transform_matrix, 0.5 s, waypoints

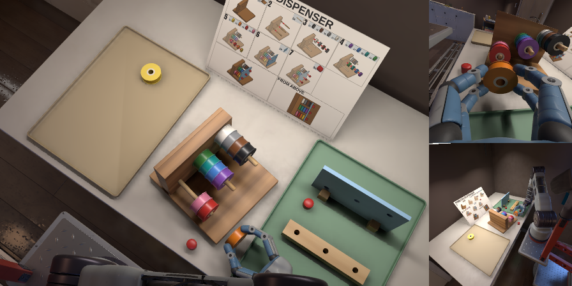R 587 -186 60, 22 96 -18, 95 -17 27, 39, tips 19 -27 146, 18 28 146, -18 28 146, -18 -28 146. Base. Camera 414 -245 1124, 30 22 -93, 57 -82 -1
matrix: -0.231 0.947 0.221 0.587 0.228 -0.168 0.959 -0.186 0.946 0.272 -0.178 0.060; gripper: 0.039; thumb: 0.019 -0.027 0.146; index: 0.018 0.028 0.146; middle: -0.018 0.028 0.146; ring: -0.018 -0.028 0.146
base: 0.000 0.000 0.000

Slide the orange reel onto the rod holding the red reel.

matrix: -0.229 0.948 0.221 0.595 0.230 -0.168 0.959 -0.139 0.946 0.271 -0.179 0.062; gripper: 0.024; thumb: 0.019 -0.014 0.143; index: 0.018 0.008 0.141; middle: -0.018 0.009 0.141; ring: -0.018 -0.009 0.141
